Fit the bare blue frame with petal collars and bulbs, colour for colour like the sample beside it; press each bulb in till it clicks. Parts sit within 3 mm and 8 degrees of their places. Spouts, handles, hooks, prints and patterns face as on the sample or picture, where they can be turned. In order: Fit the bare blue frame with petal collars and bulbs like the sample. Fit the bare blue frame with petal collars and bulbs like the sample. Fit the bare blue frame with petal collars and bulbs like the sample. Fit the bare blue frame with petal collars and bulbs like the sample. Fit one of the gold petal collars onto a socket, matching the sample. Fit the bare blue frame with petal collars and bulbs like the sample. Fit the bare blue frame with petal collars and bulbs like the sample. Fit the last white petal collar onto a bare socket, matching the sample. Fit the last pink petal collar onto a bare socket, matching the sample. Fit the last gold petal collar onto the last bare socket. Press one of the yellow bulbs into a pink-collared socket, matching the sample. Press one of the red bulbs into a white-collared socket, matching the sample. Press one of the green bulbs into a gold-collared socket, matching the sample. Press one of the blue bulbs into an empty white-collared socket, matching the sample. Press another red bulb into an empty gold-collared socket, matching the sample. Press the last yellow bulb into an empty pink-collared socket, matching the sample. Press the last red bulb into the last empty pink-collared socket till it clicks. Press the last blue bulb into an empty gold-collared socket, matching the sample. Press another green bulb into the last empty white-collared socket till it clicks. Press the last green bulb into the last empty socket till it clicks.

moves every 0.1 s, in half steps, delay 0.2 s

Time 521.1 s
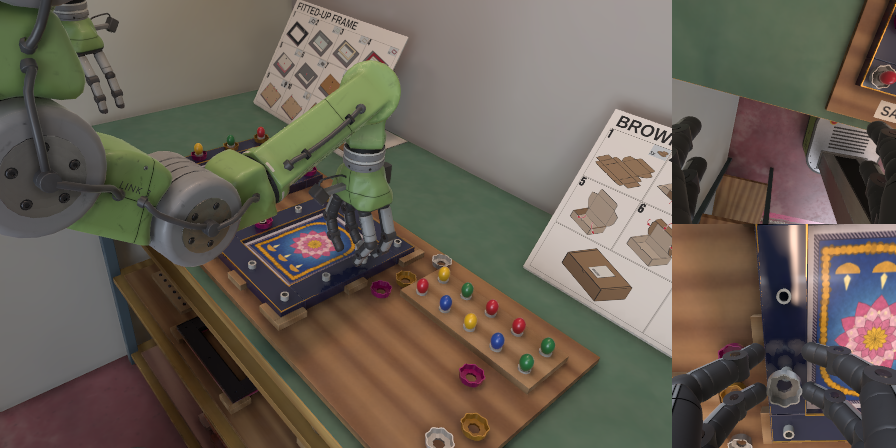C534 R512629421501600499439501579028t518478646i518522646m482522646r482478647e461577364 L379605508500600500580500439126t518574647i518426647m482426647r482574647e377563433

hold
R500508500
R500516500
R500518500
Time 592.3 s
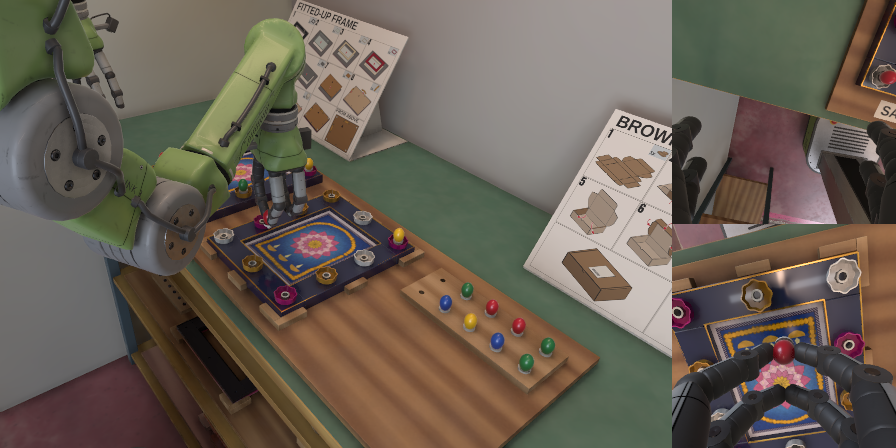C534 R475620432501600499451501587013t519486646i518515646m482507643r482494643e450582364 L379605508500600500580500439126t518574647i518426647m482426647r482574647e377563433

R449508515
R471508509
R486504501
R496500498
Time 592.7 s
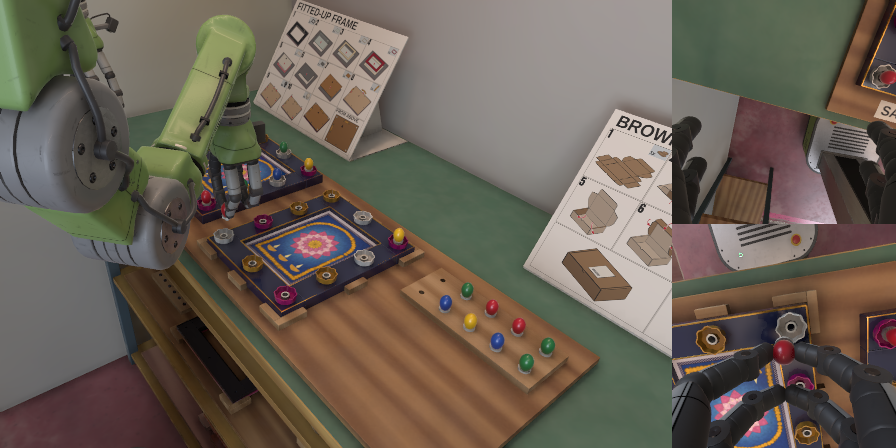C534 R461622437501600499448501586013t519486646i518515646m482507643r482494643e448583366 L379605508500600500580500439126t518574647i518426647m482426647r482574647e377563434

hold
hold
R502512498
R502526498
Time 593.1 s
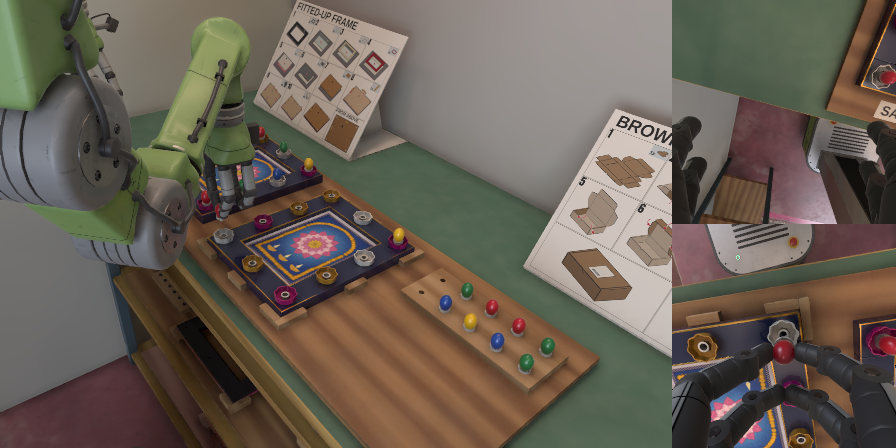C534 R460622438500600499449501586013t519486646i518515646m482507643r482494643e448583366 L379605508500600500580500439126t518574647i518426647m482426647r482574647e377563433

R502530498
R502526496502500500500
R502520498
R500516498
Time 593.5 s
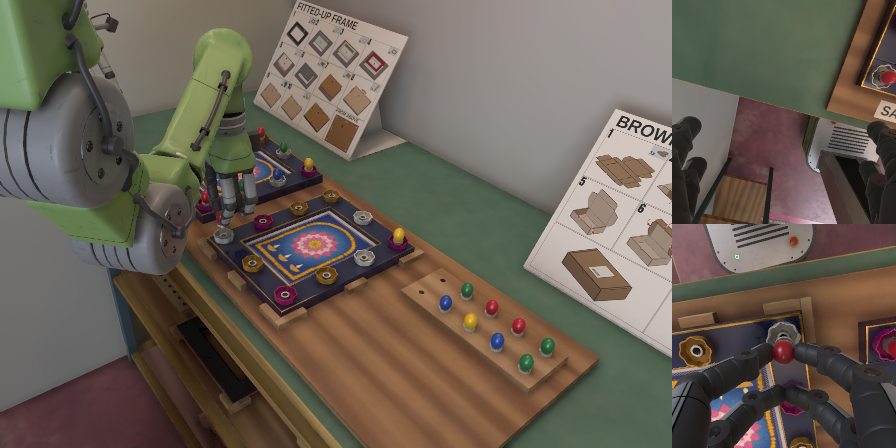C534 R460628438500600499449501586013t519486646i518515646m482507643r482494643e448585364 L379605508500600500580500439126t518574647i518426647m482426647r482574647e377563433

R500512496
R500510496
hold
R500502498
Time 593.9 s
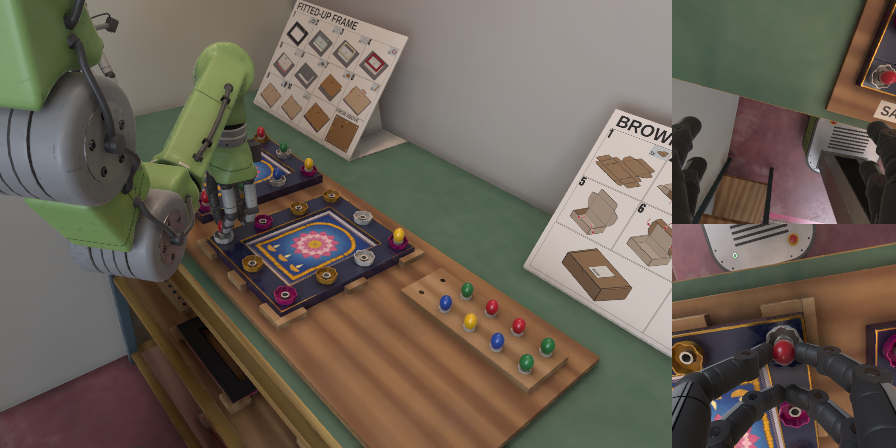C534 R461631438500600500449500586013t519486646i518515646m482507643r482494643e448586364 L379605508500600500580500439126t518574647i518426647m482426647r482574647e377563433

hold
hold
R500506498t500512495i500483493m500491496r500509496
R500510496t500522489i500469484m500478488r500521487
R500516496t500531481i500458472m500467476r500533476
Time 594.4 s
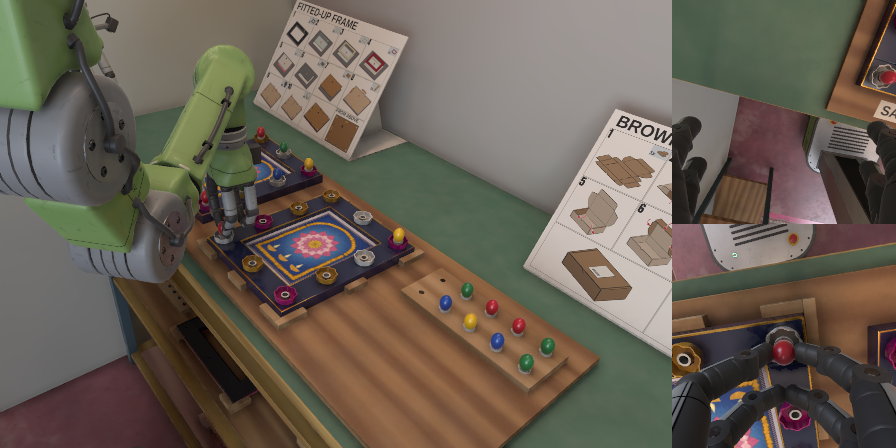C534 R460632438500600500448500586012t519486646i518514646m482507643r482495643e448586364 L379605508500600500580500439126t518574647i518426647m482426647r482574647e377563434

R499522494t500531481m500467476
R499526494i500458472r500532476
R500528496m500468477
hold
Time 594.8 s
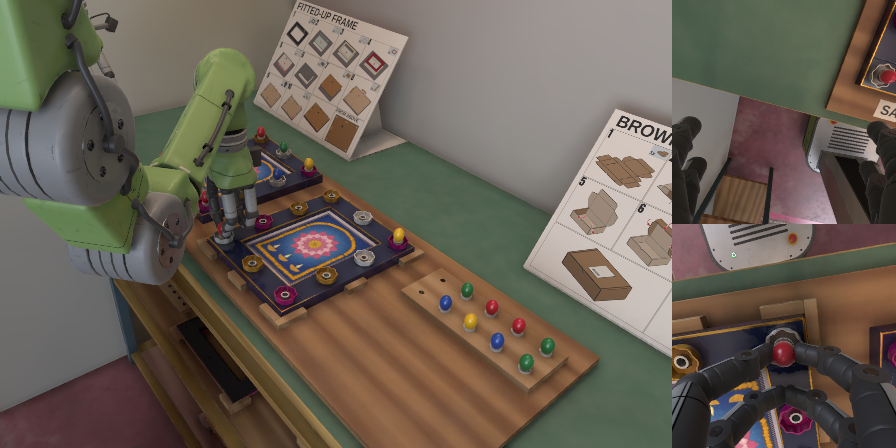C534 R460633438500600501448499586010t519487645i518514645m482505642r482496643e448586363 L379605507500600500580500439126t518574647i518426647m482426647r482574647e377563434

hold
hold
R502518496t500516493i500477489m500482490r500518490
R502510496t500501500i500499500m500499500r500501500
R500504496t500499500i500500501m500501500r500499500
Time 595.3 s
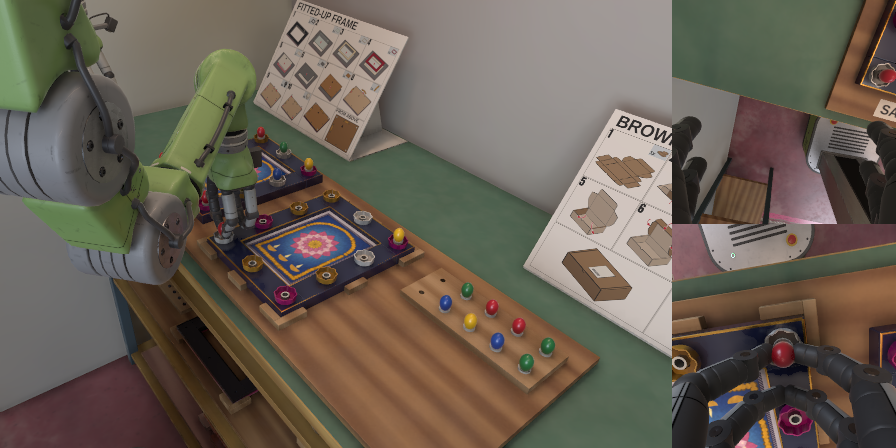C534 R460633438499600500448499586010t519487645i518513644m482505642r482496643e448586364 L379605507500600500580500439126t518574647i518426647m482426647r482574647e377563434

R500500498t500499500i500501500m500501500r500499500
R500496498t500499500i500501500m500501500r500499500
R500492496t500498500i500502500m500502500r500498500
R500482496
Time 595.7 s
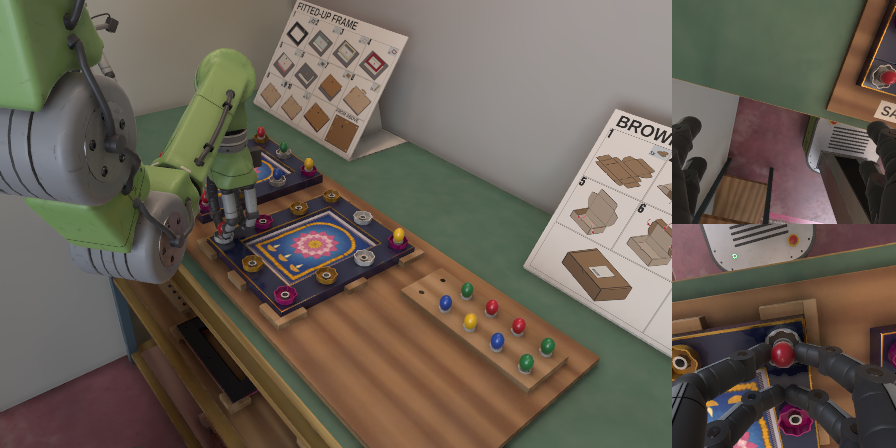C534 R460633438499600499448500586015t519484645i518515645m482508643r482493644e448586364 L379606508500600500580500439126t518574647i518426647m482426647r482574647e377563434

R502470496r500499499
R510464495500498500500m500504501r500496501
R523464491500496500500i500501501m500507502r500491502
R551472485500494500500t500499501i500502501m500509503r500490503
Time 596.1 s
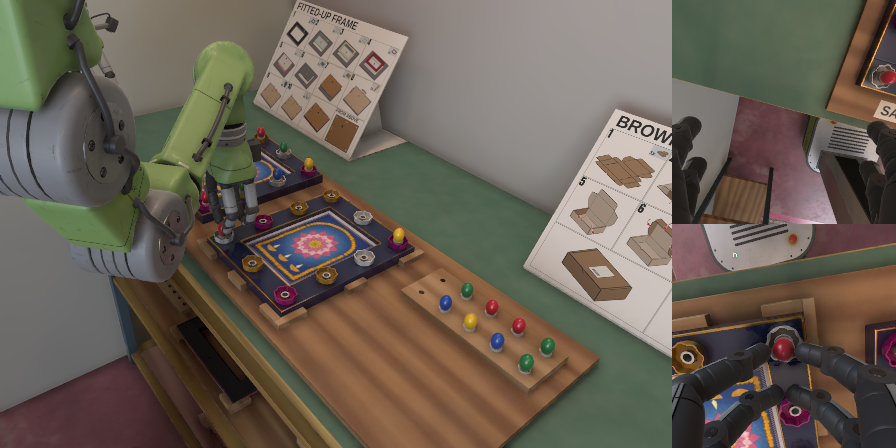C534 R461628437500600500448500586019t519482645i518517645m482509643r482492643e448585364 L379605508500600500580500439126t518574647i518426647m482426647r482574647e377563434

R576482476500490500500t500498501i500502501r500492502
R593492470500484500500i500502500m500505501
R601496467500478500500r500497501
R603500467500476498500i500501500
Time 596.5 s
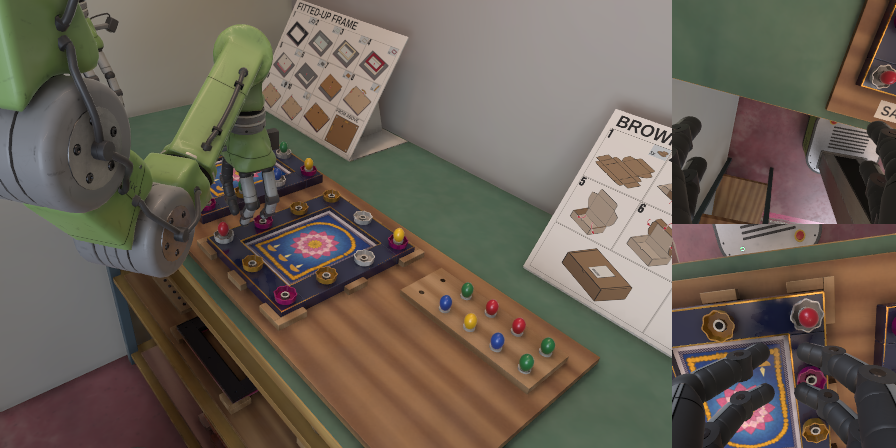C534 R473623434500600500443500582022t519481646i518519646m482518646r482482646e451583364 L379605508500600500580500439126t518574647i518426647m482426647r482574647e377563433

R603498469500474498500
R601500469500472498500
R601498469500472498500
R601498469500470498500
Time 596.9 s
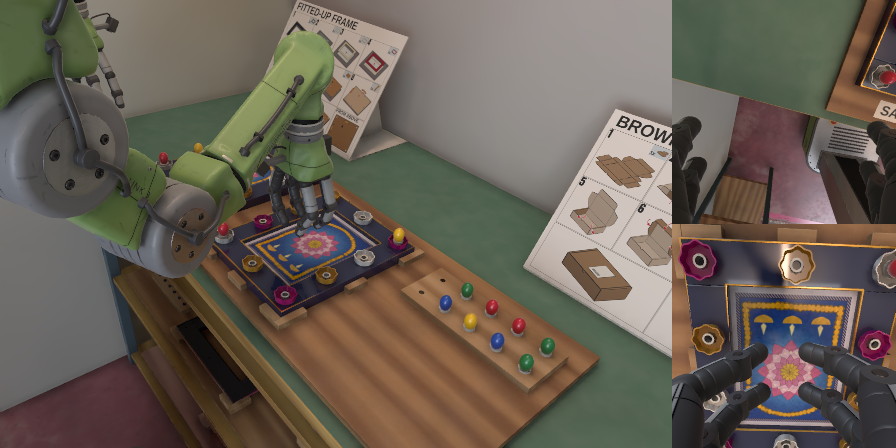C534 R495623428499600500429499570023t519480646i518520646m482519646r482480647e458581365 L379605508500600500580500439126t518574647i518426647m482426647r482574647e377563433

R601498467500470498500
R601500467500470498500
R601500467500470498500
R601498467500472498500
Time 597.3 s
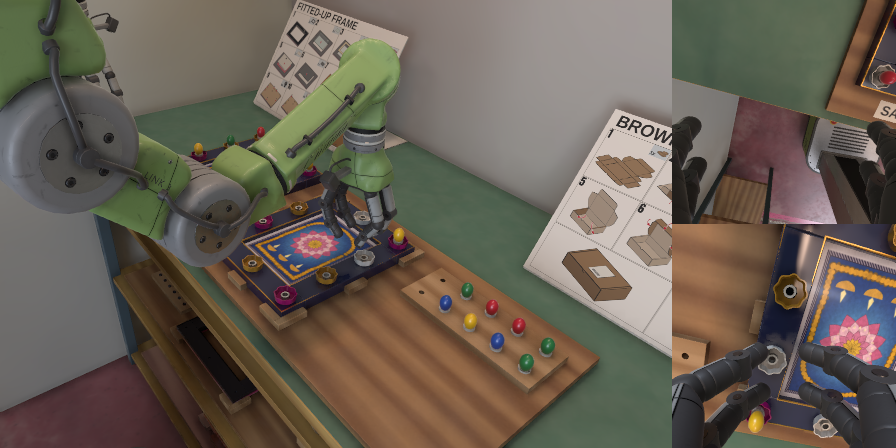C534 R517623421499600500415499553023t519480646i518520646m482520646r482480647e467578367 L379605508500600500580500439126t518574647i518426647m482426647r482574647e377563433

R599498467500474498500
R599500469500478498500
R597502469500480498500
R586508473502484498500
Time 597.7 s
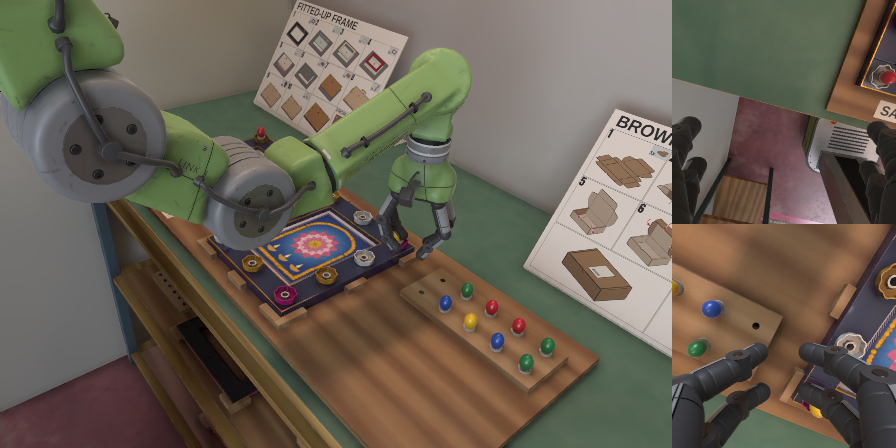C534 R539623415499600500406499535023t519480646i518520646m482520646r482480647e480573370 L379605508500600500580500439126t518574647i518426647m482426647r482574647e377563433

R566516477502488498500
R541520486
R519518492500498496500
R504512498
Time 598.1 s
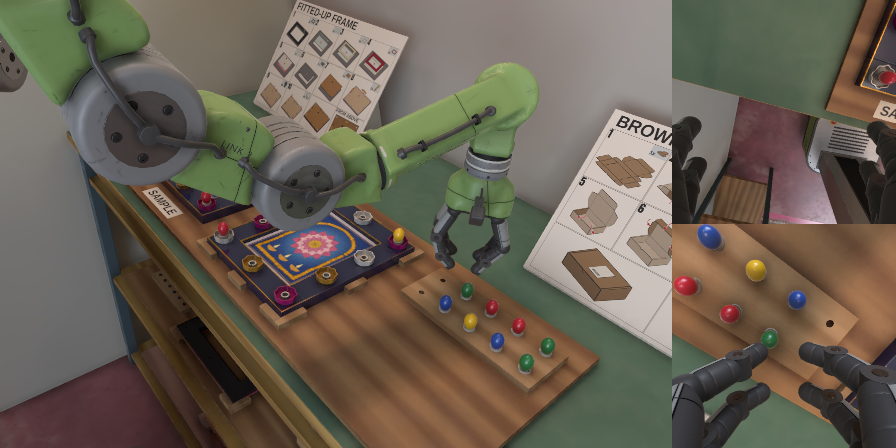C534 R556626410499600500403499525023t519480646i518520646m482520646r482480647e490568371 L379605508500600500580500439126t518574647i518426647m482426647r482574647e377563433

hold
hold
hold
R500508502500510500500
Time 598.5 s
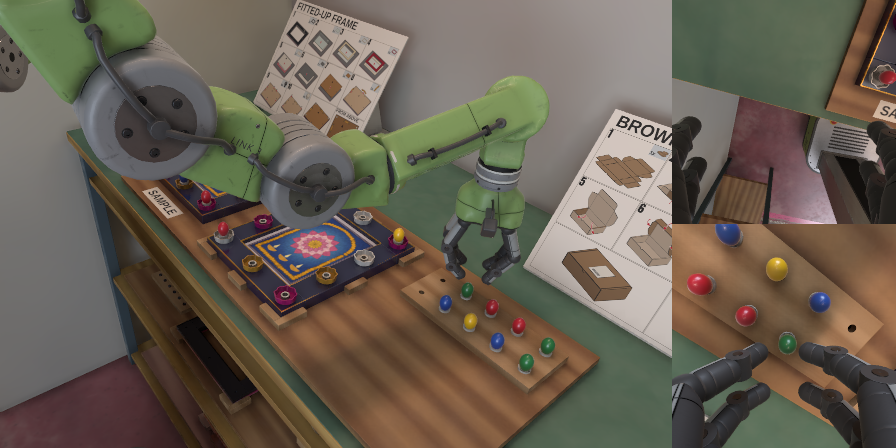C534 R557628409500600500403500524023t519480646i518520646m482520646r482480647e490569371 L379605508500600500580500439126t518574647i518426647m482426647r482574647e377563433

R501520506500520502500
R500530504500520502500
R500532502500512500500
R498522498
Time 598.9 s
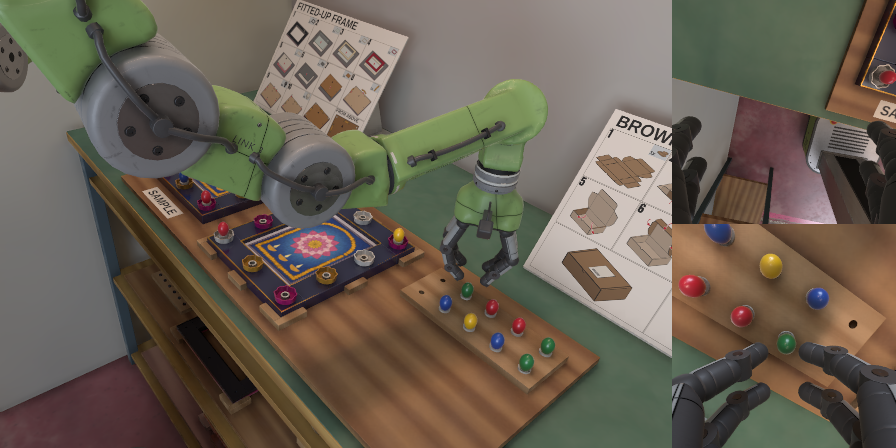C534 R557631410500600500406500533023t519480646i518520646m482520646r482480647e491569371 L379605508500600500580500439126t518574647i518426647m482426647r482574647e377563433

R498510498
R498502498
hold
Rt500502500i500498500m500498500r500503500
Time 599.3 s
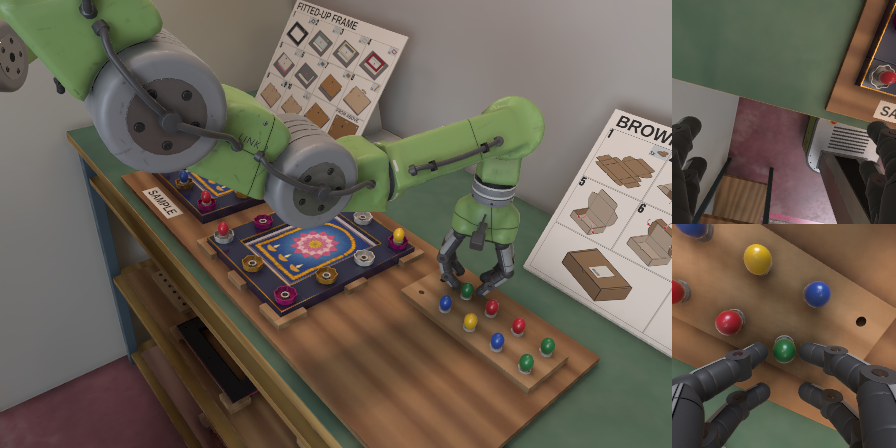C534 R557635411500600500407500536023t519480646i518520646m482520646r482480647e491569371 L379605508500600500580500439126t518574647i518426647m482426647r482574647e377563433

Rt500504500i500496500m500496500r500505500
Rr500505500
Rt500504500i500496500m500496500r500505500
Rt500501500i500499500m500499500r500501499
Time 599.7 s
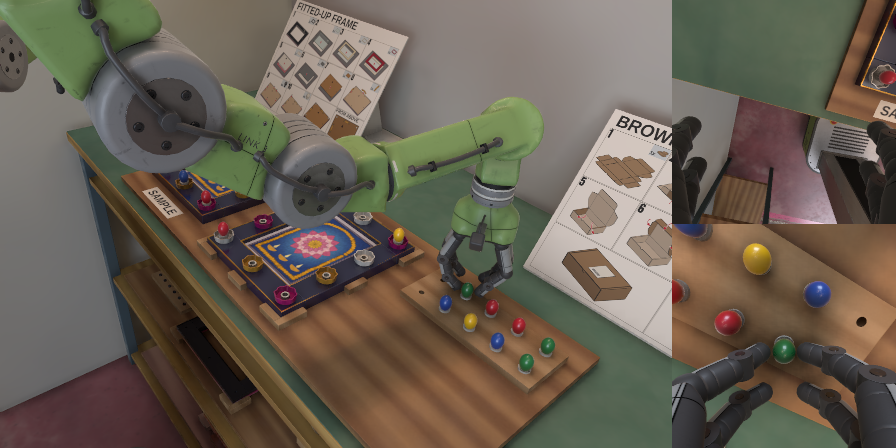C534 R557635411500600500407500536017t519484646i518517646m482517646r482484647e491569371 L379605508500600500580500439126t518574647i518426647m482426647r482574647e377563433

Rt499503499i500495499m500496499r500505498
Rt499506497i500490496m500491497r500509496
Rt500509497i500487495m500488496r500512496
Rt500508497
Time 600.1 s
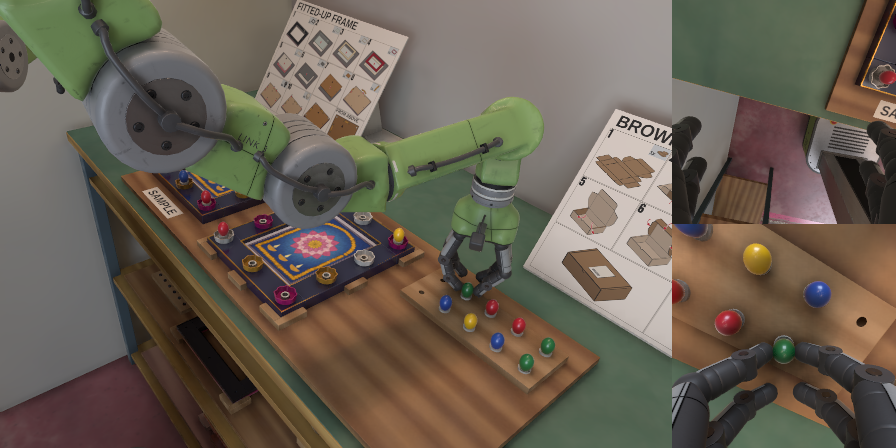C534 R557635410500600500407500536014t518485646i518515646m482512645r482489645e491569371 L379605508500600500580500439126t518574647i518426647m482426647r482574647e377563433

R500496498t500509497i500488496r500506498
R500490498m500495498r500505498
R498476498
R494462501i500487495
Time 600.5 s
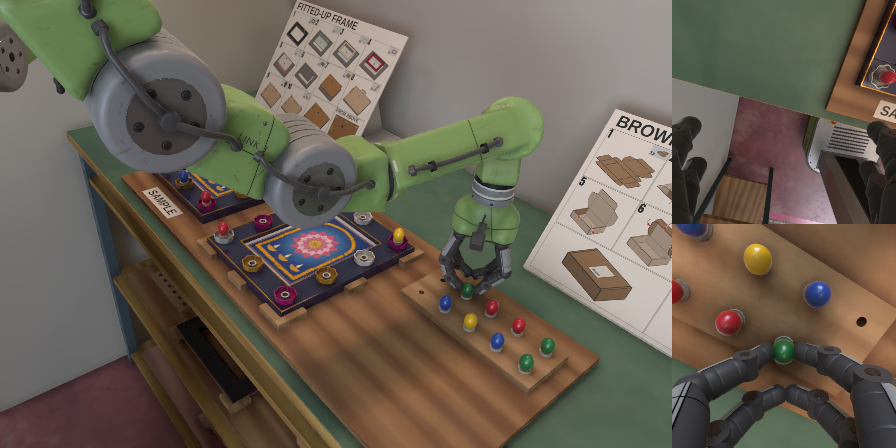C534 R557635410500600500407500536013t518486646i518515646m482507644r482495643e491569371 L379605508500600500580500439126t518574647i518426647m482426647r482574647e377563433

R481446512
R465436526
R440448545
R422466559
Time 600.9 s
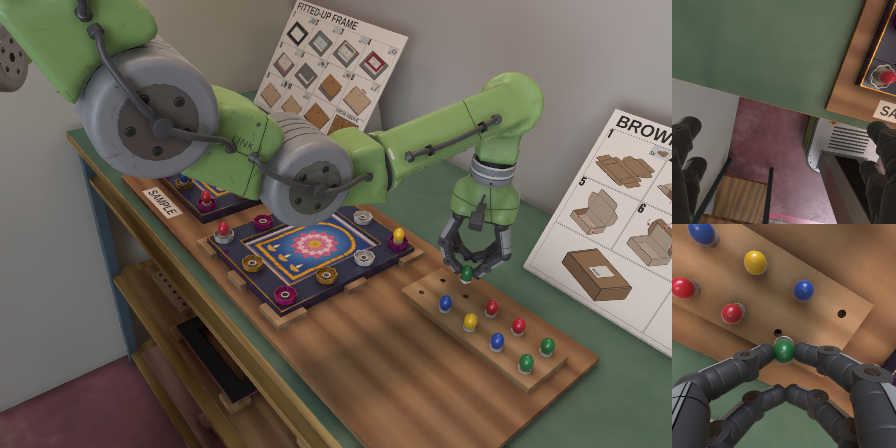C534 R554624413500600500407500536012t518486646i518515646m482507644r482495643e488569372 L379605508500600500580500439126t518574647i518426647m482426647r482574647e377563433

R412484566
R411494568
R411500568
R413500568
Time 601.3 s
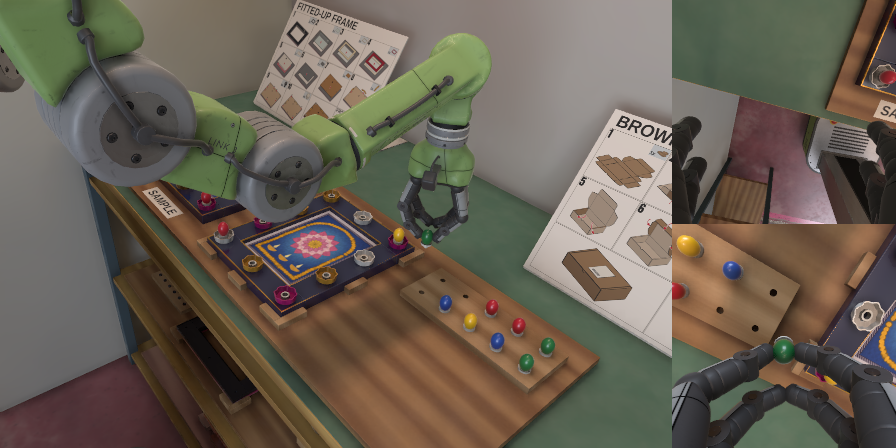C534 R536620427500600500407501536012t518486646i518515646m482507644r482495643e480571376 L379605508500600500580500439126t518574647i518426647m482426647r482574647e377563433

R412500566
R412498566
R411498566
R411498568
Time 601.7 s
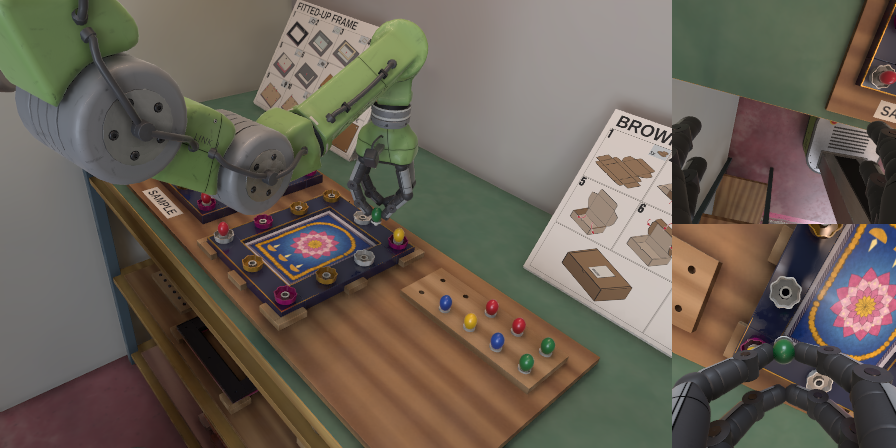C534 R518620441500600499407501536012t518486646i518515646m482507644r482495643e472572381 L379605508500600500580500439126t518574647i518426647m482426647r482574647e377563433

R412500566i499487495
R416500563i499487495
R426502556i499487495
R438504545i498487495
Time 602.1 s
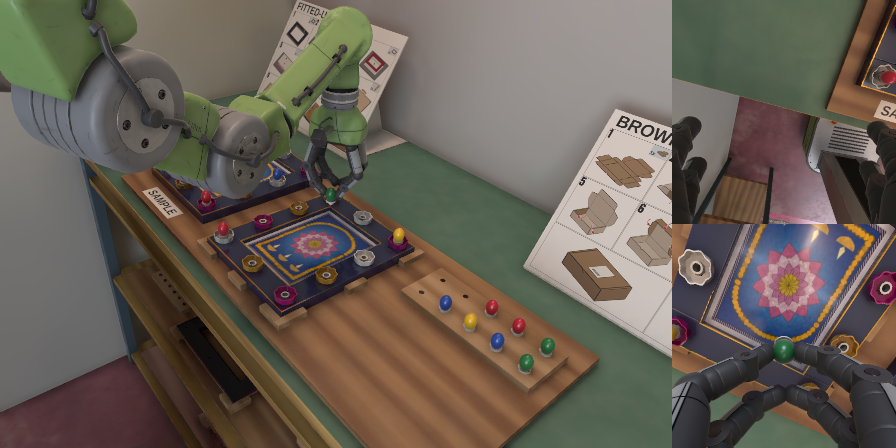C534 R499620456500600499407501536012t518486646i518515646m482507644r482495643e466571388 L379605508500600500580500439126t518574647i518426647m482426647r482574647e377563433

R459508529i498487495
R476508517i498487495
R488504505i498487495
R498500498502500500500i498487495
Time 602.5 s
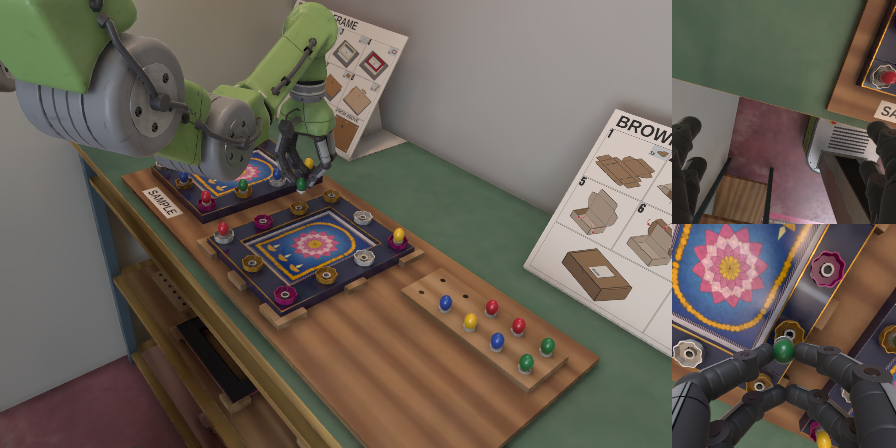C534 R489622464500600499407500536012t518486646i518515646m482507644r482495643e462570392 L379605508500600500580500439126t518574647i518426647m482426647r482574647e377563433

Ri498487495
Ri498487495
R500500498i498487495
R500512498i498487495
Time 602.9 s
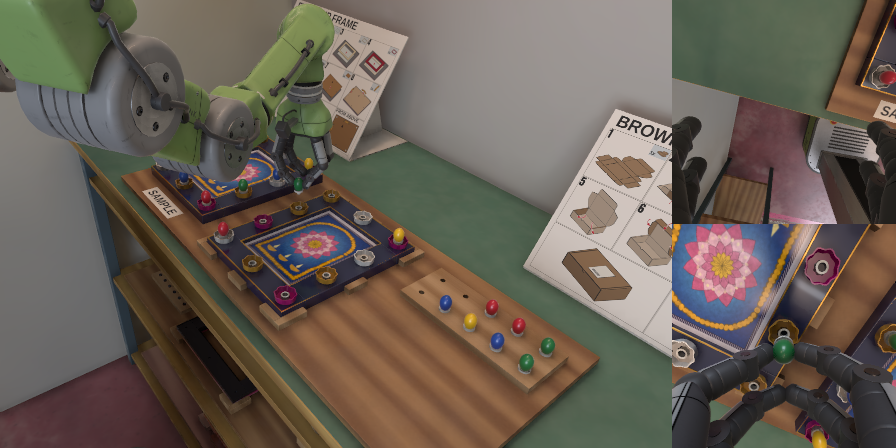C534 R489622464500600500407500536012t518486646i518515646m482507644r482495643e462570392 L379605508500600500580500439126t518574647i518426647m482426647r482574647e377563433

R500524498i498487495
R500530498t501508497i498487495
R500528498i498487495
R502522498i498487495
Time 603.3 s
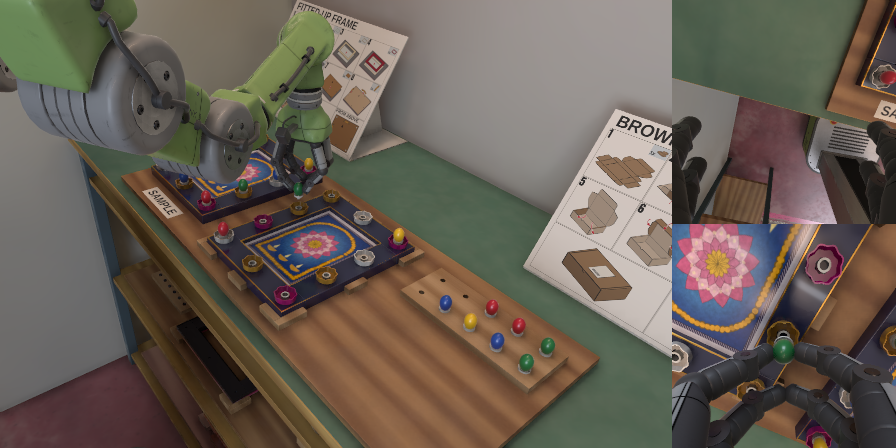C534 R489627464500600500407500536012t518486646i518515646m482507644r482495643e462571392 L379605508500600500580500439126t518574647i518426647m482426647r482574647e377563433

R500514498i498487495
R500510498i498487495
R500508496i498487495
R500506496i498488495
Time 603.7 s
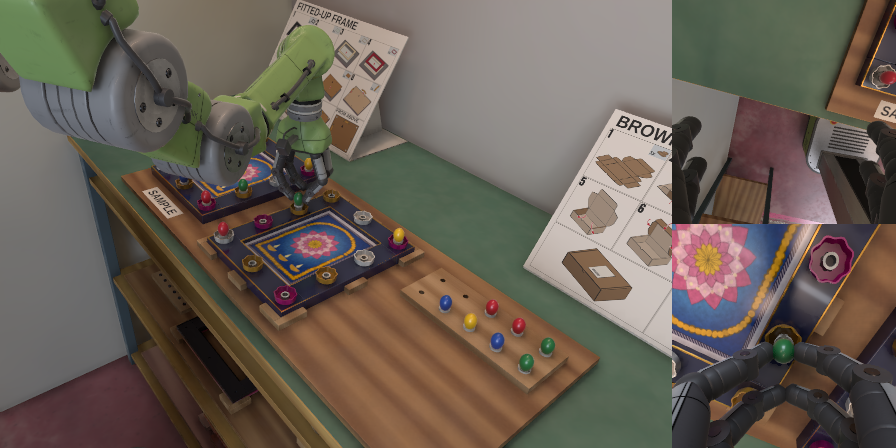C534 R489631464500600500407500536012t519486646i518514646m482507644r482495643e462572392 L379605508500600500580500439126t518574647i518426647m482426647r482574647e377563433

Ri498488495
Ri498488495
Ri498488495
Rt499512495i498483493m500491496r500509496
R500506496t499522489i498470484m500478487r500522487
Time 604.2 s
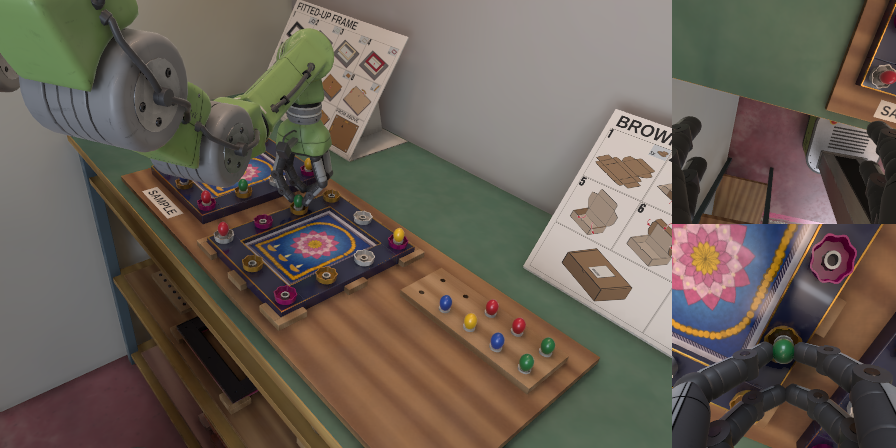C534 R489631464500600500407500536012t519486646i518514646m482507644r482495643e462572392 L379605508500600500580500439126t518574647i518426647m482426647r482574647e377563433

R500512496t499531482i498458472m500467476r500533476
R500520496t500531482i498458472m500467476r500533476
R499526494i498458472m500467476r500533476
R497530492i498458472
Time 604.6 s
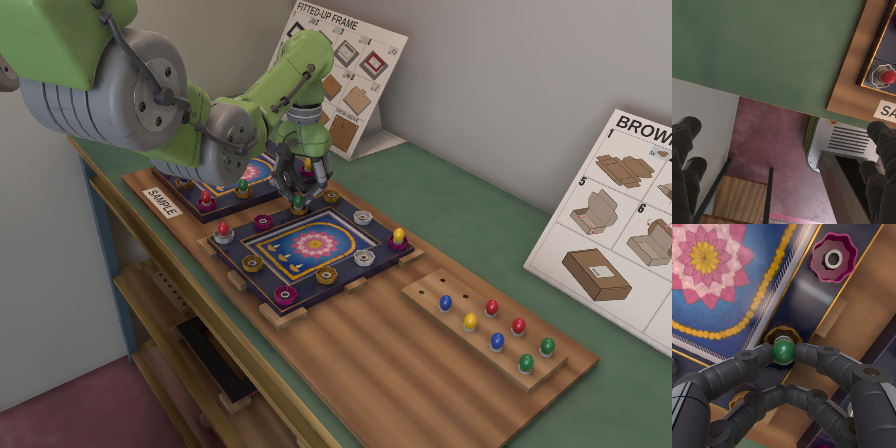C534 R489632464500600500407500536010t519487645i518514645m482506643r482496642e462572392 L379605508500600500580500439126t518574647i518426647m482426647r482574647e377563433

R497534492
hold
hold
hold
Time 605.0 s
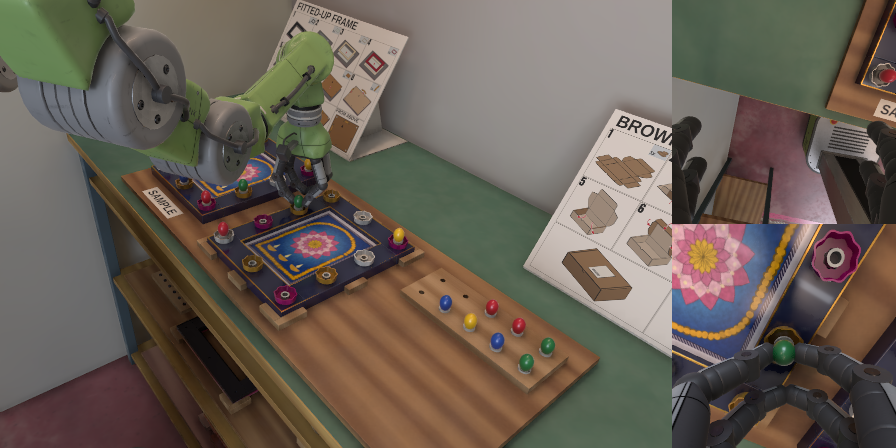C534 R489632464500600500407500536010t519487645i518514644m482506643r482497642e462571392 L379605507500600500580500439126t518574647i518426647m482426647r482574647e377563434

R497522492t500516493i500476490m500481490r500518490
R499512494t499500500i500499500m500499500r500501500
R500506496t500499500i500501500m500501500r500499500
R500500496t500499500i500501500m500501500r500499500
R500494496t500499500i500501500m500501499r500499499
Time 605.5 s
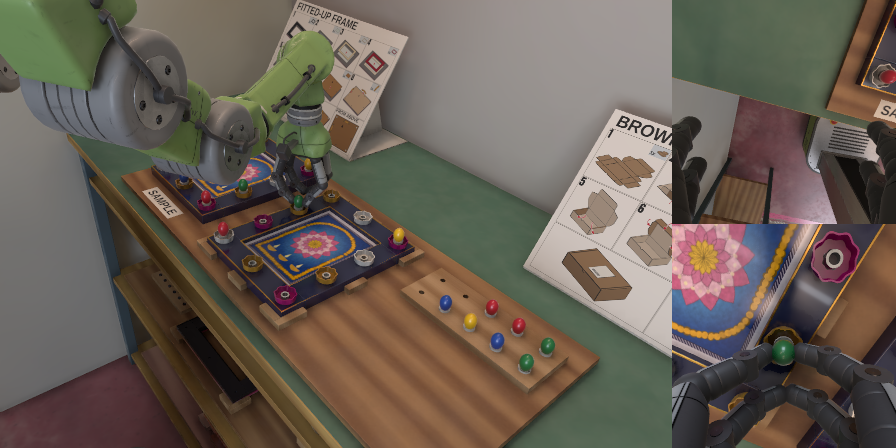C534 R489633464500600499407500536014t518485645i518515645m482508644r482495644e462572392 L379606508500600500580500439126t518574647i518426647m482426647r482574647e377564434

R500490496t500498500i500501500m500502500r500498500
R500478496t500498500i500502500
R501468494m500502500r500498500
R509462487m500504501r500496501
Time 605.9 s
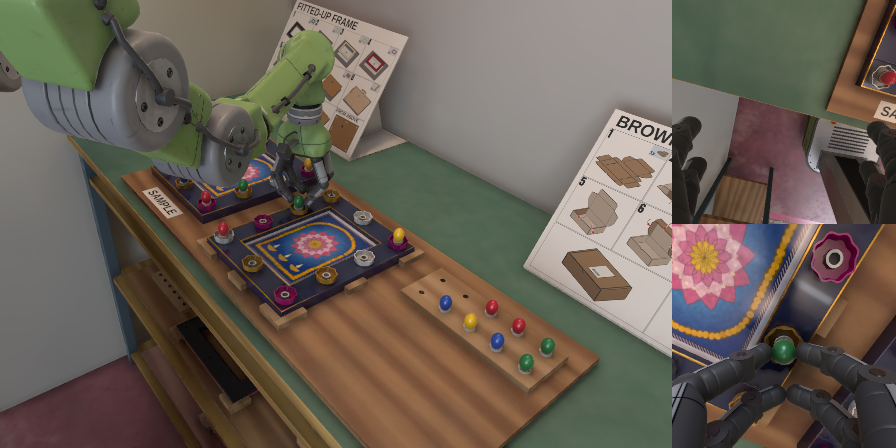C534 R489631464500600500407500536018t519483646i518517645m482510644r482493643e462572392 L379605508500600500580500439126t518574647i518426647m482426647r482574647e377563433

R522464476i500501501m500507502r500491502
R543474453t500498501i500501501m500507502r500490503
R561484433i500501501m500506502r500491502
R572494420i500501500m500504501
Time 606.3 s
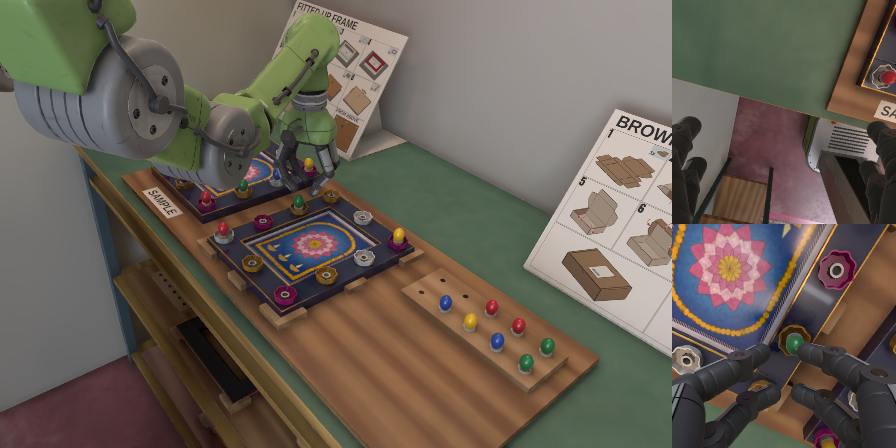C534 R494624459500600500407500536021t519482646i518519646m482515645r482486645e463572388 L379605508500600500580500439126t518574647i518426647m482426647r482574647e377563433

R575498415t500499500i500501500m500503501r500497501
R577500413
R579500415
R579500415
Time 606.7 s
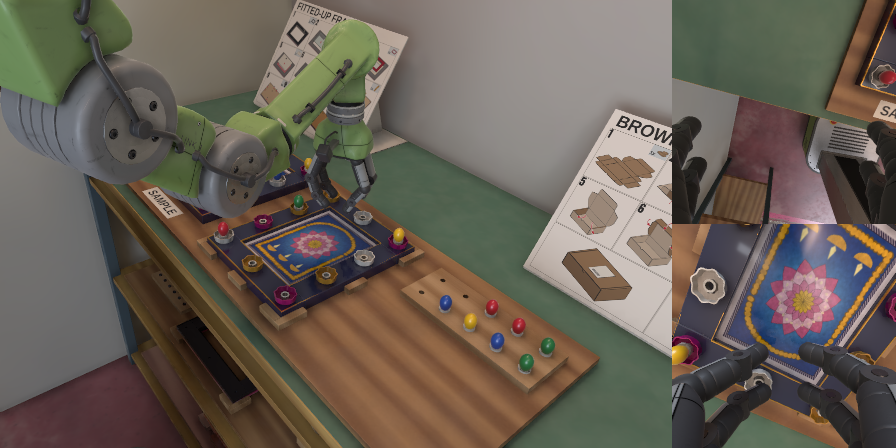C534 R510623442500600501407500536023t519480646i518520646m482519646r482480647e467575379 L379605508500600500580500439126t518574647i518426647m482426647r482574647e377563433

R577500415
R577498415
R577500415
R577502415
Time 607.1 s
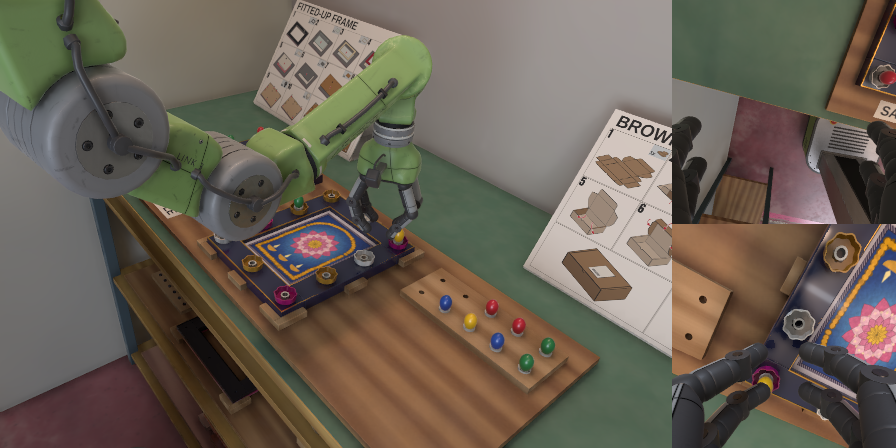C534 R527623424500600501407499536024t519480646i518520646m482520647r482480647e472576371 L379605508500600500580500439126t518574647i518426647m482426647r482574647e377563433

R576504417
R565510429
R552516442
R532520462
